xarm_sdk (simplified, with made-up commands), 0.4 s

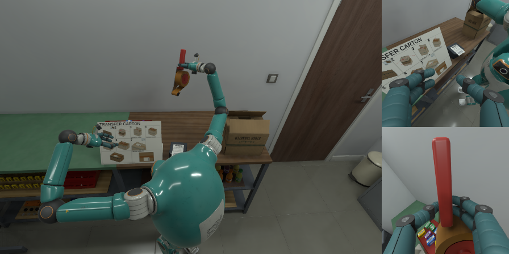R 521 -500 564, 98 8 -20, 1 -94 -35, 15, tips 0 -17 145, 12 16 146, -12 16 147. L 404 128 353, -1 -77 -64, -100 0 1, 40, tips 0 29 145, 12 -28 146, -12 -28 146. Base. Camera -401 406 1135, 50 -56 -66, -72 -69 4
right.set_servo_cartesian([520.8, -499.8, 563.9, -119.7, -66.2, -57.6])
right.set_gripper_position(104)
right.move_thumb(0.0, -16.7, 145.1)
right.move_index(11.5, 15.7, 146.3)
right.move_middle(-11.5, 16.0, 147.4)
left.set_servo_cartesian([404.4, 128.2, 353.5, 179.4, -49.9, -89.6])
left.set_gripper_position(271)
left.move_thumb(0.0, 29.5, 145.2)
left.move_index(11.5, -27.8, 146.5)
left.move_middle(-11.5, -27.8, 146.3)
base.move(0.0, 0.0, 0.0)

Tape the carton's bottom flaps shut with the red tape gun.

right.set_servo_cartesian([518.7, -498.5, 564.8, -119.8, -66.2, -57.6])
right.set_gripper_position(4)
right.move_thumb(0.0, 9.2, 132.5)
right.move_index(11.5, -8.4, 135.6)
right.move_middle(-11.5, -11.1, 133.6)
left.set_servo_cartesian([404.0, 128.5, 354.0, 179.5, -50.0, -89.7])
left.set_gripper_position(272)
left.move_thumb(0.0, 29.4, 145.2)
left.move_index(11.5, -27.9, 146.4)
left.move_middle(-11.5, -27.9, 146.3)
base.move(0.0, -0.1, 0.0)
